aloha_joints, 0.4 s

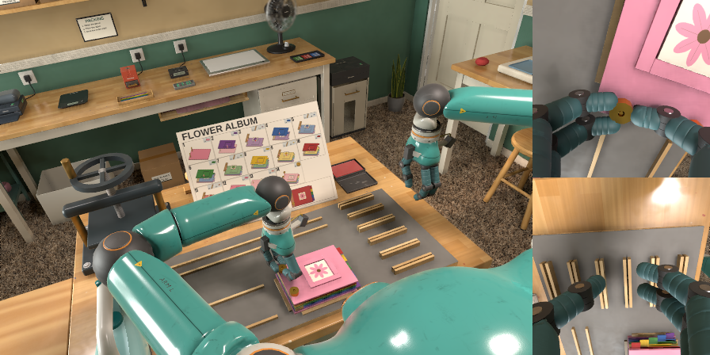R joints 91 83 -68 111 -78 91 51, 430 -292 1029, 1 1 -100, -100 1 -1, 30, tips 0 -24 145, 12 23 146, -12 23 147. L joints 93 50 -75 112 -90 85 -84, 408 82 934, 1 0 -100, -97 -25 -1, 9, tips 0 16 129, 12 -11 131, -12 -8 130. Torso joints 471. Base. Camera -157 262 1638, 78 -23 -59, -35 -93 -10
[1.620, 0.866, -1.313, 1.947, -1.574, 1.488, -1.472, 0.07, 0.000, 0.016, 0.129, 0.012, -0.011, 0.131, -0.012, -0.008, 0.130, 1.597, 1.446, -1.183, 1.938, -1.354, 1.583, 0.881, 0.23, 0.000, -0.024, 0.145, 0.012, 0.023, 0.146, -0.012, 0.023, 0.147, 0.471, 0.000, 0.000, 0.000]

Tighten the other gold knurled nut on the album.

[1.621, 0.866, -1.312, 1.945, -1.573, 1.489, -1.478, 0.16, 0.000, 0.023, 0.129, 0.012, -0.019, 0.130, -0.012, -0.017, 0.130, 1.596, 1.446, -1.183, 1.938, -1.354, 1.583, 0.881, 0.24, 0.000, -0.024, 0.145, 0.012, 0.023, 0.146, -0.012, 0.023, 0.147, 0.472, 0.000, 0.000, 0.000]
